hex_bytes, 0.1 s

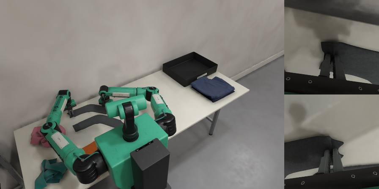R -325 1174 1174, 0 100 0, 94 0 -34, 7. L -624 1174 1148, -1 100 0, 83 0 56, 8. Base. Camera 2039, -2 65 76, 100 3 0

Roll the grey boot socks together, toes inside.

7FE7F3800800800800F1B80380A8008097F6801F10800800800
